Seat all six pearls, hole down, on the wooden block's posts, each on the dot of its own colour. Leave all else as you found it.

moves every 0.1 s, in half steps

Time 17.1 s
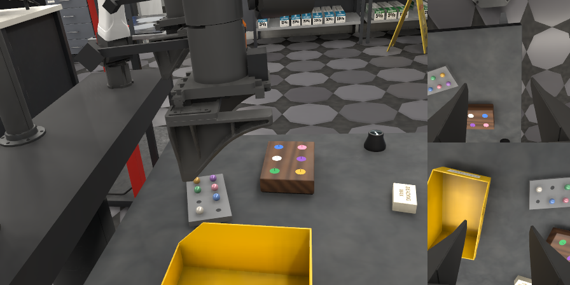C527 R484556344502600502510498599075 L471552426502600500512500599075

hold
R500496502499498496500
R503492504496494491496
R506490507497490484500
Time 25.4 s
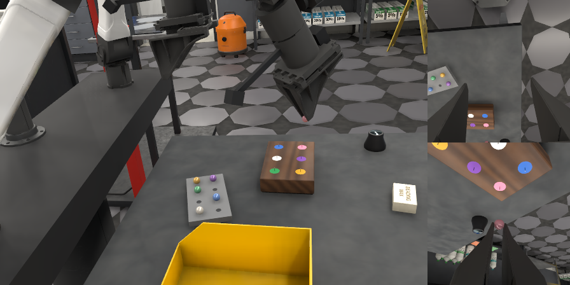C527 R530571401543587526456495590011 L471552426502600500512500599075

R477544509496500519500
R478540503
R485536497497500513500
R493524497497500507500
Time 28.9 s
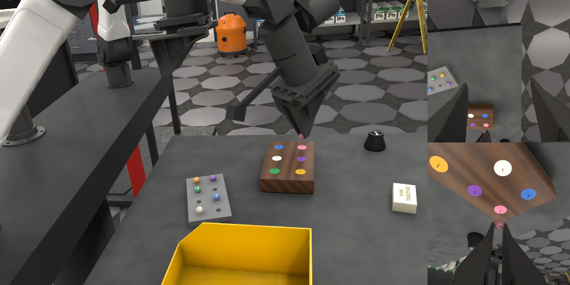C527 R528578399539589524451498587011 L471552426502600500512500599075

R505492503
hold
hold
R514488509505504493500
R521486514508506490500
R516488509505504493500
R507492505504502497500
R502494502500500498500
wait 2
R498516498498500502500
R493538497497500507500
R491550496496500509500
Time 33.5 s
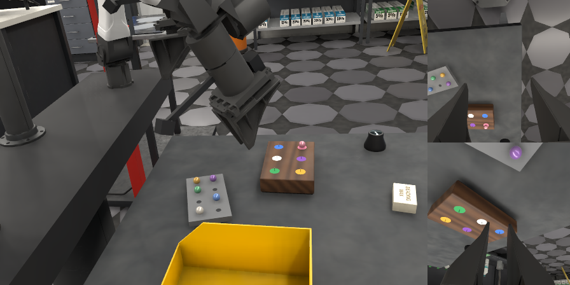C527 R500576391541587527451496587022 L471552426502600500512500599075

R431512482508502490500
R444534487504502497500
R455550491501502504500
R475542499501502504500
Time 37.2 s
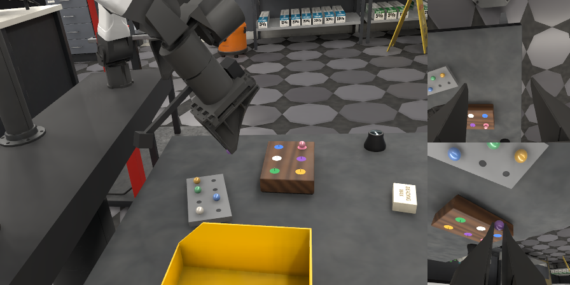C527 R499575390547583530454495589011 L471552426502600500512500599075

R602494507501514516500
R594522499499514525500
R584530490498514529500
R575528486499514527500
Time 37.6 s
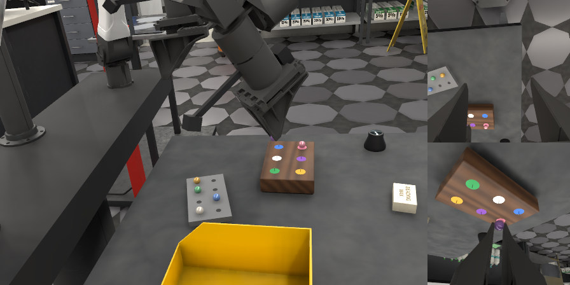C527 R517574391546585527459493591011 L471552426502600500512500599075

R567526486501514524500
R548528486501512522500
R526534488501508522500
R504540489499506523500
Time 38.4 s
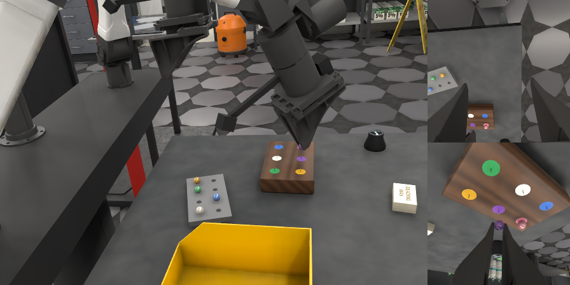C527 R526578389540589524465491593011 L471552426502600500512500599075

R498512502498500502500
R500508502
R500506500500500502500
hold
hold
R511498502499494494500
R517490503498492490500
R513492501498492492500
R504494501499496496500
R502494500500500498500
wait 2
R498516498498500502500
R491536498498500509500
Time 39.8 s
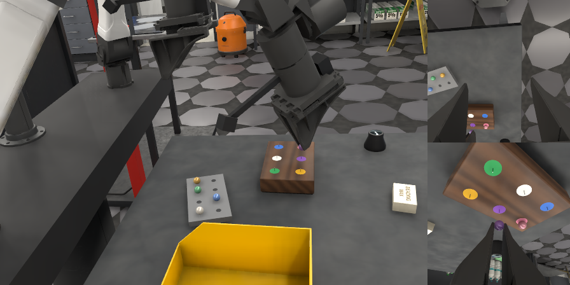C527 R526578389540589524463492593011 L471552426502600500512500599075

R489548496496500511500
R487558495497500513500
R485564495495500513500
R483562495495500513500
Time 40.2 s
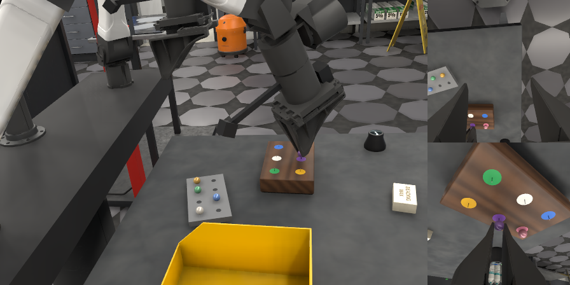C527 R526581389538590523463492593011 L471552426502600500512500599075

R476560493493500516500
R469566490494500520500
R469562488
R471556490494500518500
R483532495496500511500
R494508499499500504500
R496502501498500502500
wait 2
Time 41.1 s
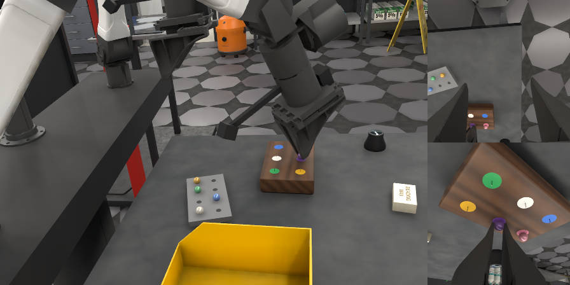C527 R526583389537590523463492593011 L471552426502600500512500599075

R496504499498500502511
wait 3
R500488502500500498500
R509460504502500491500
R510440500503500485500
R505432487502500479500
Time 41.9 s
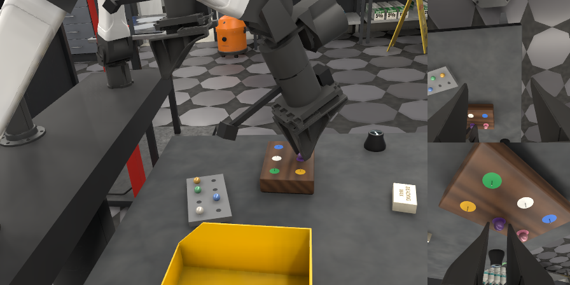C527 R526582389538590523463492593022 L471552426502600500512500599075

R489428476501500477500
R464432467501502477500
R444446459499502478500
R426462448500502480500
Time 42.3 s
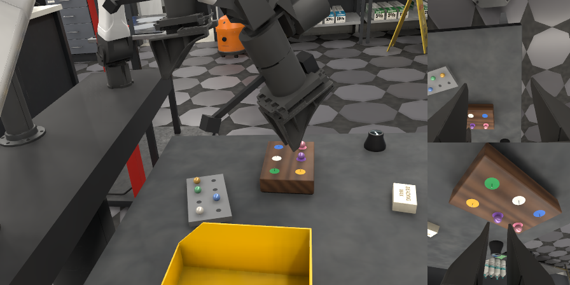C527 R519576386542588524463493593022 L471552426502600500512500599075

R414474442497504478500
R410478439499504478500
R412490443499504478500
R420506449498502480500
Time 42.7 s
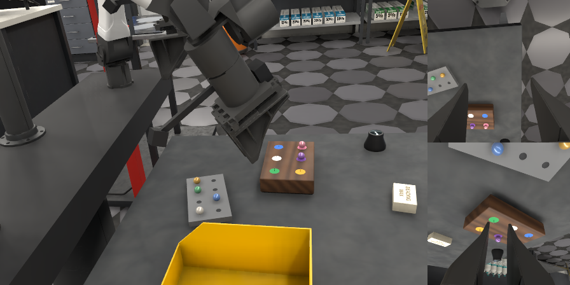C527 R501576378544587522464494593022 L471552426502600500512500599075

R434526457497502486500
R447548464493502497500
R468550472494502501500
R492538481494502499500
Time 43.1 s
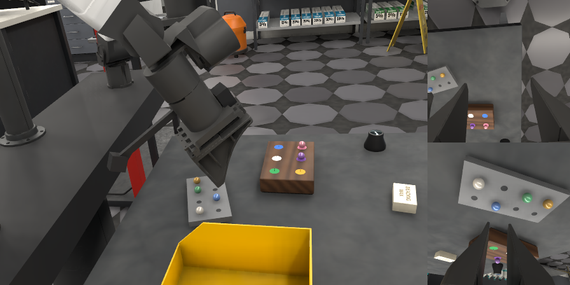C527 R489582373543588521465495594022 L471552426502600500512500599075

R506522491496500499500
R510516498498500498500
R504512499498500500500
R504502501500500500500
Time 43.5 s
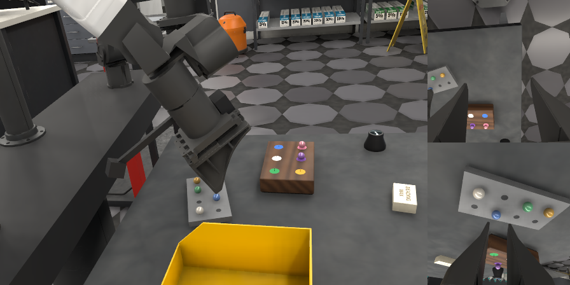C527 R489584372542588520465495594022 L471552426502600500512500599075

R506498501
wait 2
R511504502499498496500
R513510501497494496500
R515514501497492496500
R516520499495488495500
R516522499493488495500
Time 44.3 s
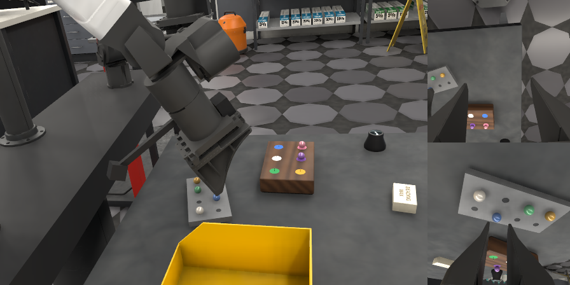C527 R489585372542589520463496593022 L471552426502600500512500599075

R516522499493486495500
R516520499
R516516497495490497500
R514512499
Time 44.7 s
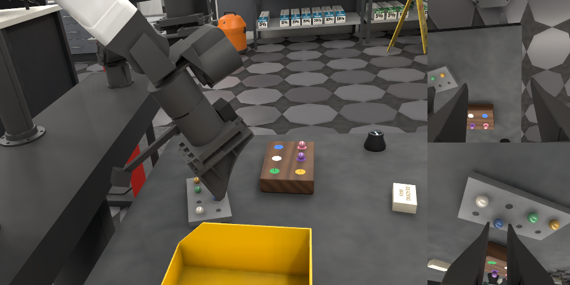C527 R489587372541589520460498592022 L471552426502600500512500599075

hold
R513502501
R511498502
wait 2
R510496500499496496500
R508494498497494496500
R508492500499496496500
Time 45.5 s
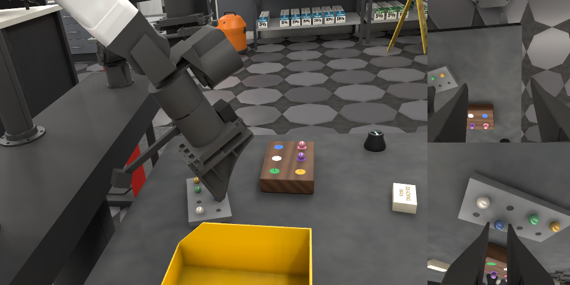C527 R489588372541589520459498591022 L471552426502600500512500599075

R506492501499498496500
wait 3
R506494501502500498487
hold
hold
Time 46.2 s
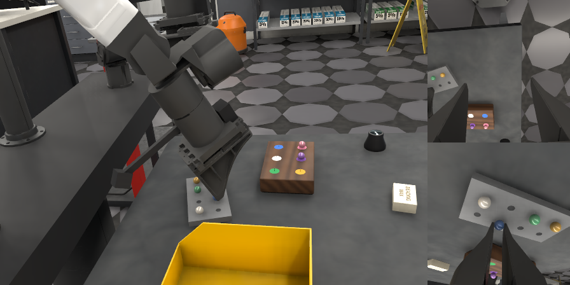C527 R489588372541589520458499591011 L471552426502600500512500599075

R507494503502500498497
R511478504502500491500
R522452508505500483497
R536430515506500478500
R550412524507500476500
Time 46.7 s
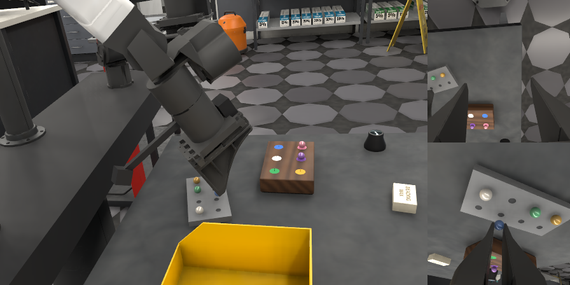C527 R491584373544587521458499591011 L471552426502600500512500599075

R563420538505502483500
R575442554501500494500
R578466569496500503500
R576498578495500513500
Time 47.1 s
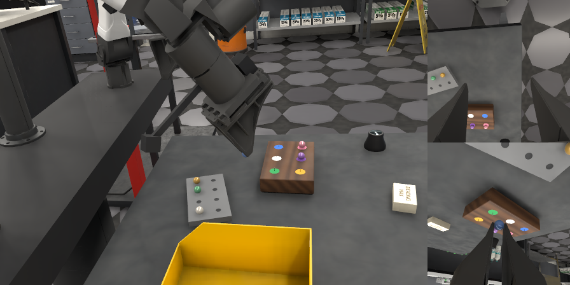C527 R504573381552582525456500590011 L471552426502600500512500599075

R564524579490500522500
R553530579489500525500
R547526576490500522500
R536522572490502521500
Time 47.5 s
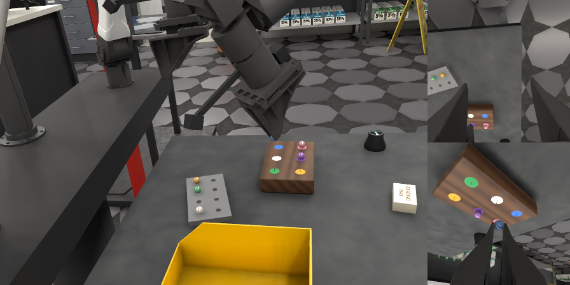C527 R516575395546585525454499589011 L471552426502600500512500599075

R520526557490502519500
R504534540490504519500
R490542519490504519500
R480546500488504519500
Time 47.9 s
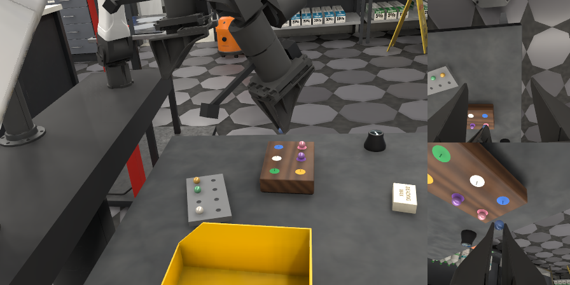C527 R519576402542587524453499588011 L471552426502600500512500599075

R480542492491504516500
R488534490
R497520495497502507500
R504506499500502502500
R504500501500500500500
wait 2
R515492511507508494500
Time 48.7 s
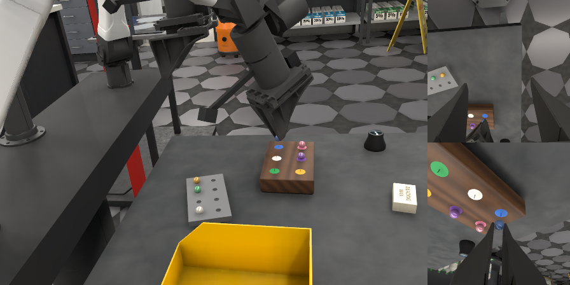C527 R518579401539589522453499588011 L471552426502600500512500599075

R524486517512512491500
R517488515509510494500
R508492507504504497500
R503494504502500498500
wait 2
R498516498498500502500
R493534497495500507500
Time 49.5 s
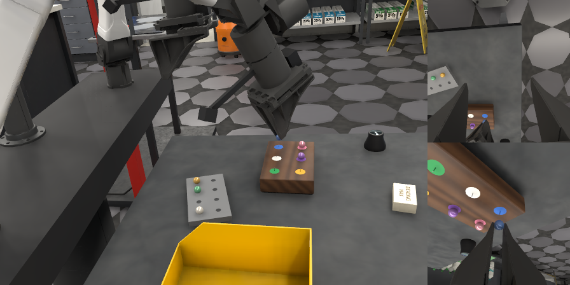C527 R518579402540589522455498589011 L471552426502600500512500599075

R491544496496500509500
R489552494494500511500
R489558494494500511500
R487556495494500511500
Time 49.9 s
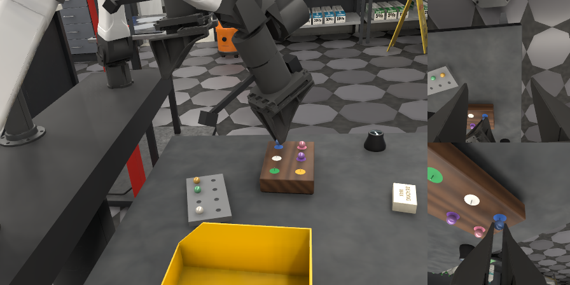C527 R518582401539590521455498589011 L471552426502600500512500599075

R479558490493500514500
R473564487492500518500
R470560486
R473556487
R484532493494500509500
R496510499499500504500
R498504498498500502500
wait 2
R498506498498500502511
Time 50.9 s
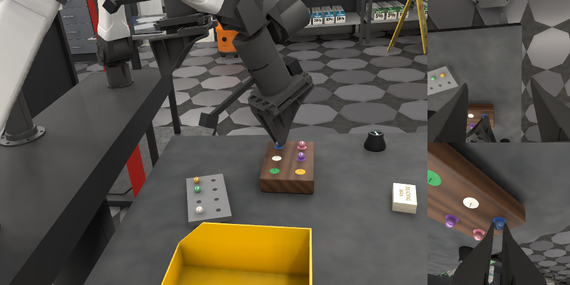C527 R518582401538590521455498589011 L471552426502600500512500599075

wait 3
R498502500
R505474503503500495500
R509448506506498489500
R502436508509496484500
R486430509510492481500
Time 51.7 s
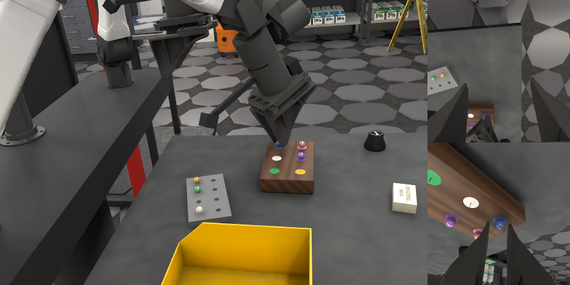C527 R518581402539590522455498589022 L471552426502600500512500599075

R463430500512490481500
R443440490513488483500
R423458482511488483500
R407470475511486485500
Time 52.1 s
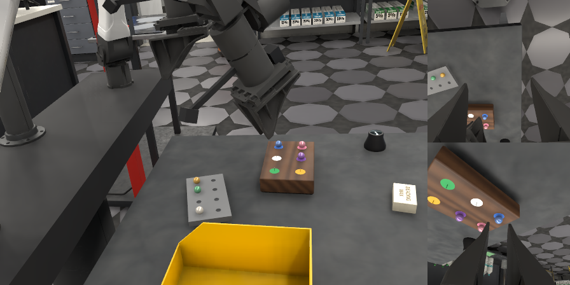C527 R510575398542587525454497589022 L471552426502600500512500599075

R400478470511486483500
R400482470513486483500
R406496473511488485500
R415514477510488490500
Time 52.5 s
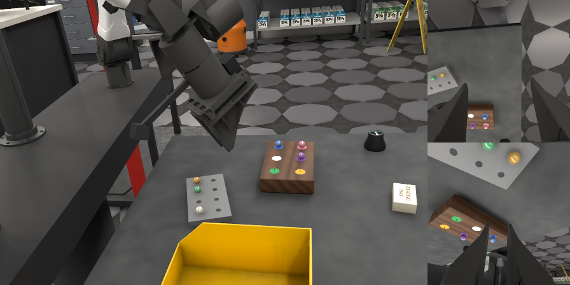C527 R492576390543586528451496587022 L471552426502600500512500599075

R429538484504488497500
R445554489501490504500
R469546498499492504500
R491530506
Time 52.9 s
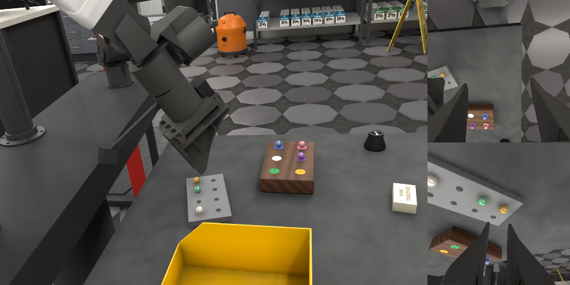C527 R481583385539588527450496586022 L471552426502600500512500599075

R504518507502496500500
R505514503500498500500
R500510500
R500502500500500500500
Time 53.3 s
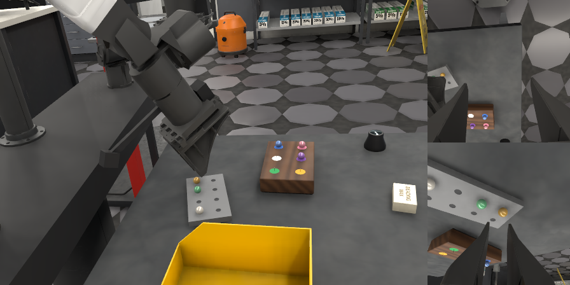C527 R482583385540588527450496586022 L471552426502600500512500599075

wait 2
R498508500501502504500
R496514501499506506500
R494520499500508508500
R492526500501510512500
R490530500501512512500
R492528502501512512500
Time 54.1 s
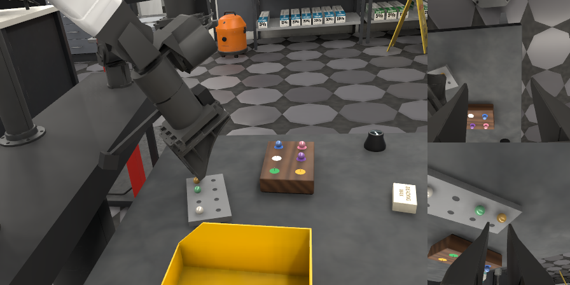C527 R481586385537589526452495588022 L471552426502600500512500599075

R506518509505512503500
R520510516507510496500
R515508513506508499500
R506510507502506502500
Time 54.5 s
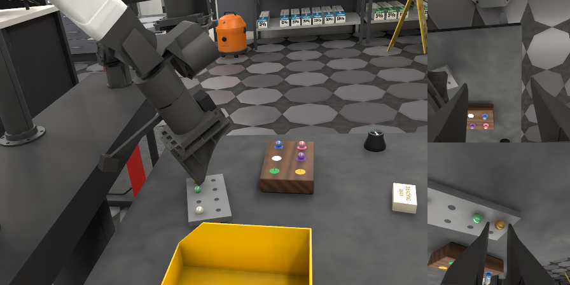C527 R481587386537589526455493589022 L471552426502600500512500599075

R501506504
R503502504502502502500
R503500504502502500500
hold
R503500504
hold
R503500504502502500487
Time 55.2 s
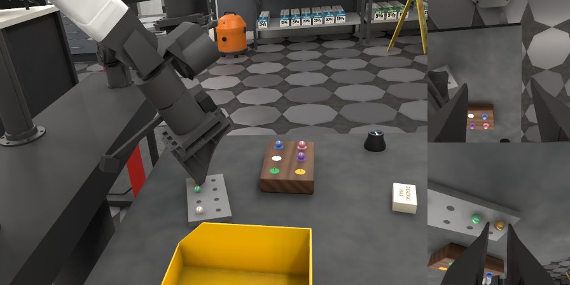C527 R481588386536590526456493589022 L471552426502600500512500599075

hold
R503500504
R503500504502502500497
R505496503502502500497
R514470509506500491497
R525440513510500481500
R542420516512500477500
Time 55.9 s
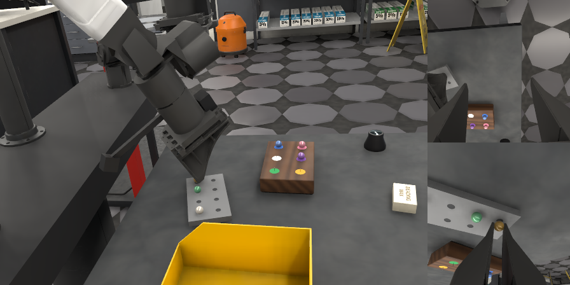C527 R481586386538589526456493589011 L471552426502600500512500599075

R559408516513500477500
R572426511509502486500
R585452505505504497500
R592476493502506508500
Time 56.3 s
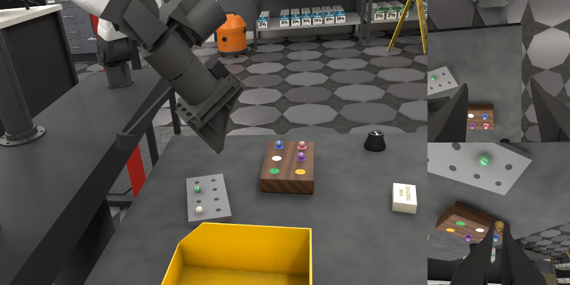C527 R493574388548582530457492590011 L471552426502600500512500599075

R593502486497508517500
R591520477495508524500
R588522469497508523500
R587518465498508521500
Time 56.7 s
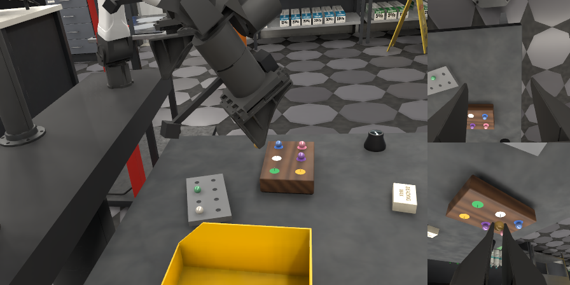C527 R508574387546584527463491592011 L471552426502600500512500599075

R582514460500508518500
R569518461500506518500
R554522464500504518500
R533530471498502521500
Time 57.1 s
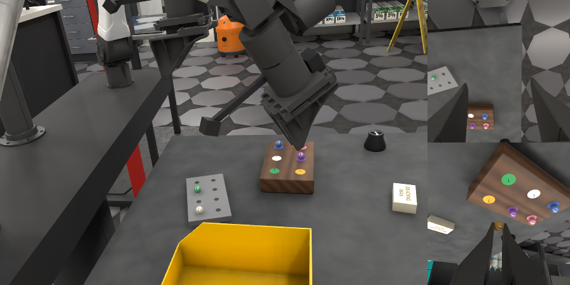C527 R523574381545586525469489595011 L471552426502600500512500599075

R512536479498500521500
R491542486498498521500
R480542492498498519500
R481538496
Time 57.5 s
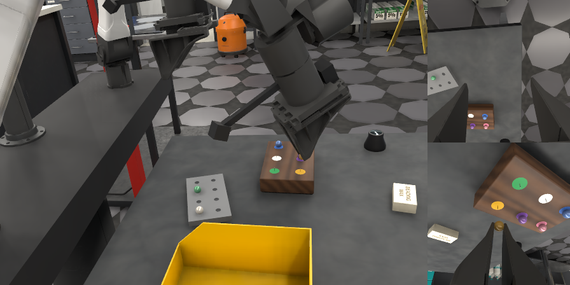C527 R524578379540589523471488595011 L471552426502600500512500599075

R487530499498500509500
R494518501499500504500
R498508500500500502500
R500506500
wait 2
R491504496495492503500
R486502491493486504500
R492498493494488501500
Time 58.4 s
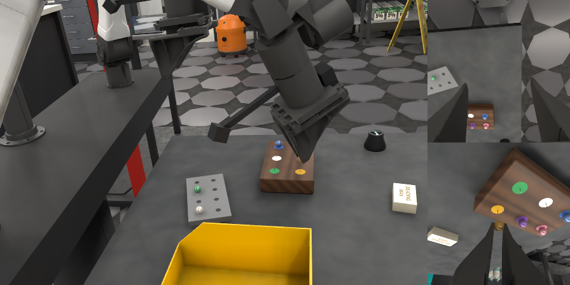C527 R524579379539589523470488595011 L471552426502600500512500599075

R502496498498494498500
R504494501500498498500
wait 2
R498516500498500502500
R493534497498500509500
R491546498498500511500
